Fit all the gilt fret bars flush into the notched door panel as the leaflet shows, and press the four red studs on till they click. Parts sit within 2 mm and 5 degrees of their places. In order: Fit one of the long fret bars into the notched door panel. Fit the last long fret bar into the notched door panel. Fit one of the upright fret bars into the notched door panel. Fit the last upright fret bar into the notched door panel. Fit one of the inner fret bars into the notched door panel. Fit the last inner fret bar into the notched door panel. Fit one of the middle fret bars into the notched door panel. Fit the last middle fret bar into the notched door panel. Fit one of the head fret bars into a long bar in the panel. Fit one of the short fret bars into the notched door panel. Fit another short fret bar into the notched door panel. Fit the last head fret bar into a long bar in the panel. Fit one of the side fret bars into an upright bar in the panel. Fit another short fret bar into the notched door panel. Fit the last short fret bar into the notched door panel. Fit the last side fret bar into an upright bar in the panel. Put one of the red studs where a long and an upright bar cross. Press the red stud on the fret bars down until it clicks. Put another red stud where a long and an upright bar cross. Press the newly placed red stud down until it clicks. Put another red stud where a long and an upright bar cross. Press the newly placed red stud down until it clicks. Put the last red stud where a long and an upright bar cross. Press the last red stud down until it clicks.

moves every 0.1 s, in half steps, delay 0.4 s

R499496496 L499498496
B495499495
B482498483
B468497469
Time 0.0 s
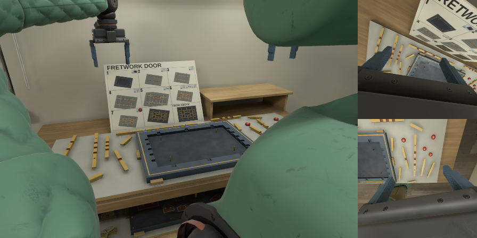C523 R596526461500600500588500548110e695484382 L435532465500600500588500548110e396495346

R511492488 L511484488 B456495458
B451495453
B452495454
B460495460
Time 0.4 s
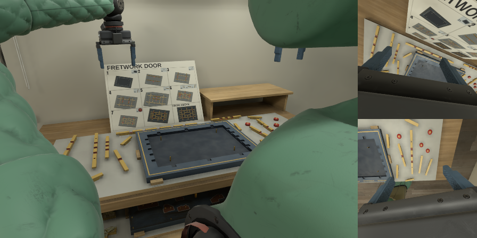C523 R609527452501600499590500543110e706484368 L448533466500600499590500543110e404495347

B474497474
hold
hold
hold
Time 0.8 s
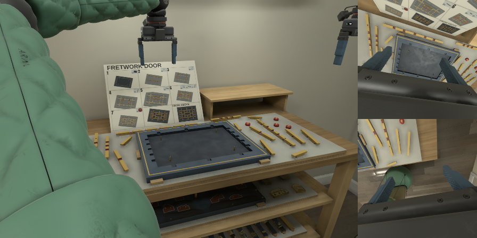C523 R641526427499600500595501532110e723484338 L484531459499600500595501532110e421495349

hold
hold
hold
hold
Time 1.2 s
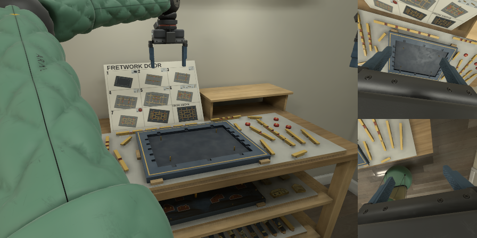C523 R646527423500600499596500529110e728483326 L490534460500600499596500529110e429496350

hold
hold
hold
E504500
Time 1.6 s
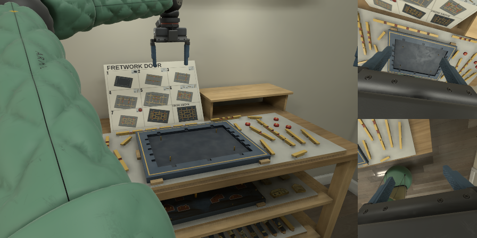C523 R648526421500600500596500529110e729484324 L491531458500600500596500529110e429495349

E521501
E544502
E559503
E551502
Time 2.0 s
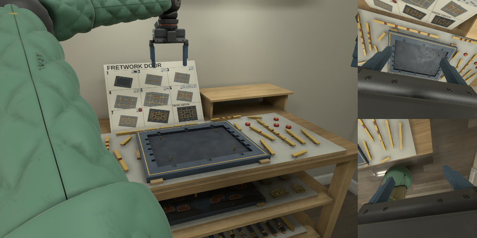C523 R647526422500600500596500529110e729484325 L490532459500600500596500529110e428495349

hold
hold
hold
hold
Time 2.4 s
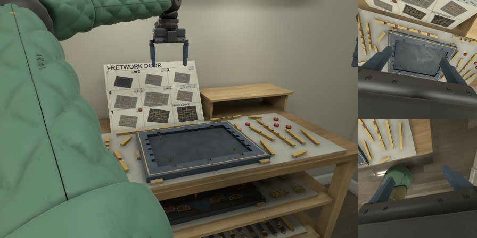C523 R647526422500600500596500529110e729484325 L490532459500600500596500529110e428495349

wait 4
R505500497
R513506500502502501500
R522512502503502503500
R532518503503502503500
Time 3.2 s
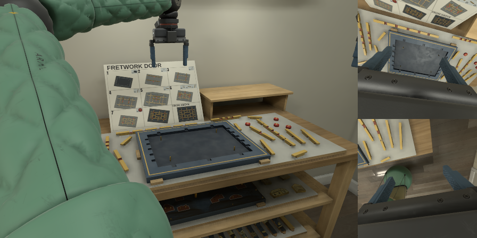C523 R647526422500600500596500529110e729484325 L490532459500600500596500529110e428495349

R538524505505504504500
R542532506505504504500
R541538508505504504500
R540546512507504506500
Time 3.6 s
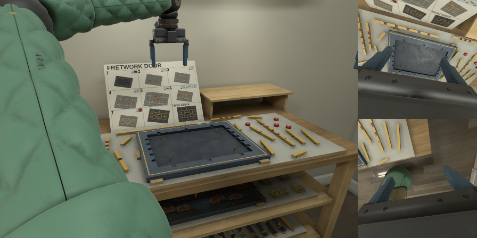C523 R652530423498600501596501528110e733490324 L490532459500600500596500529110e428495349

R536552513507502506500
R530556513507502504500
R523558515507502504500
R514558515505500506500e513578519
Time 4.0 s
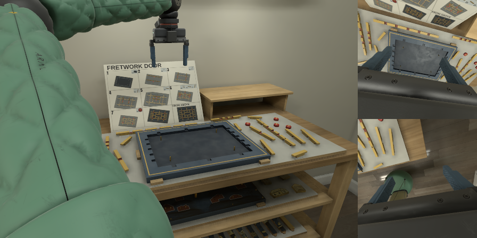C523 R660537425495600505597504525110e738500323 L490532459500600500596500529110e428495349

R508558517505498506500e510580524
R499556516505498504500e505576526
R492552514506498502500e503574526
R488546513505498504500e497570530
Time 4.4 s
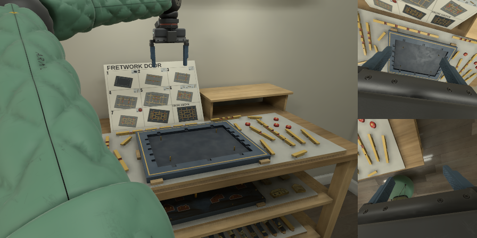C523 R666551429490599510597507524110e744519323 L490532459500600500596500529110e428495349

R483540514505496504500e497576532
R481532513506496502500
R483526509504498501500 L499498498
R486518504
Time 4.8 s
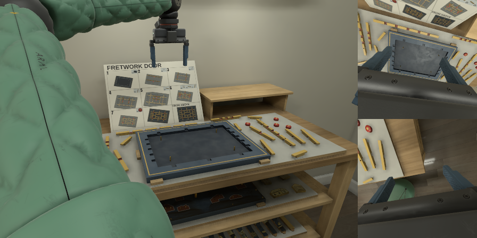C523 R665564434486598514596510526110e746537327 L490532459500600500596500529110e428495349

R491510502502498501500
hold
hold
hold
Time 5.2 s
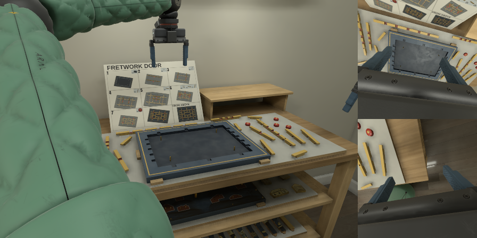C523 R661571437485598516595510528110e745548332 L490532459500600500596500529110e428495349

hold
hold
hold
R502496494
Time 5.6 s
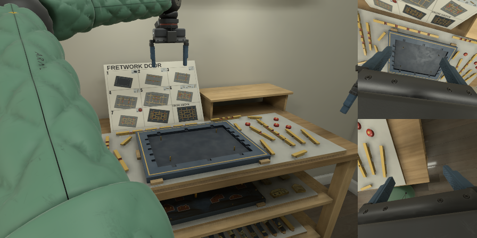C523 R661571438485598516595510529110e745549333 L490532459500600500596500529110e428495349

R503494490
R503494488
hold
hold
hold
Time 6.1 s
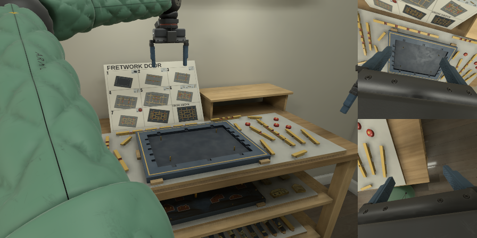C523 R661571438485598516595510529110e745549333 L490532459500600500596500529110e428495349

hold
R480500498500508500460e484586545 L482510484500500500460
R454504499500516500460e468630574 L463522470500502500460
R428506504499518498460e447646603 L444532463500502500460
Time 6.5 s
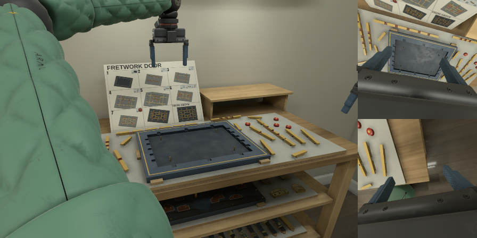C523 R661571437485598516595510529110e745545331 L490532459500600500596500529110e428495349

R416508509497520497460e432630611 L436540456500502500500
R405506510497522497460e421610612 L429546450501502498460
R400508508499524498470e414588606 L427548445501502498460
R396508507499524498500e415568598 L423550442500504500472
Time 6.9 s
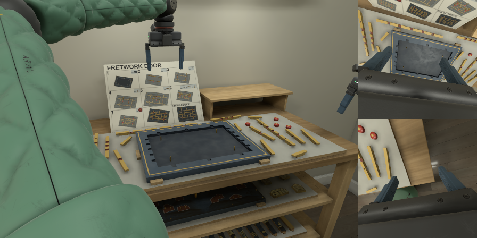C523 R655572437486598517597510522081e743556337 L485535455500600500596500528098e424496346

R393510508496526499500e421530591 L422552439
R395508509496526499500e437492579 L421552441
R400508508496524499500e444472571 L423550444500502500500
R398508507498524499500e442468568 L423550444498504499500
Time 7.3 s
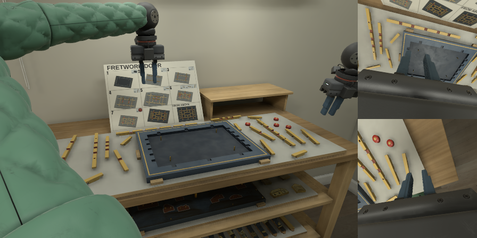C523 R631574440491598517600509502021e723582365 L468548443500600500597500526021e405504332

R397510509498524499500e440460568 L421552443
R395510511496524501500e436452569 L419554443500502500500
R393508510496526501500e430448567 L419552441500504500500
R393508508498526501500e432446561 L421552441
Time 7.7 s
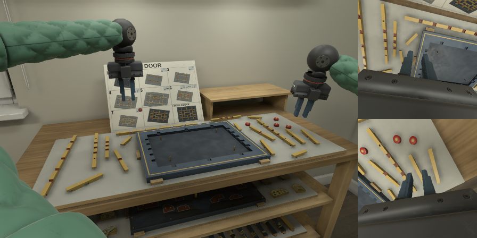C523 R611577442495599515599507485021e714579377 L453558432500600501597500524021e395509322

R398510507498524501500e427446558 L425552444500502500500
R399510510498524501500e418470557 L423552444500502500500
R397508509498524501500e408478556 L423550444500502500500
R395510509498524501500e408476552 L423548444500504500500
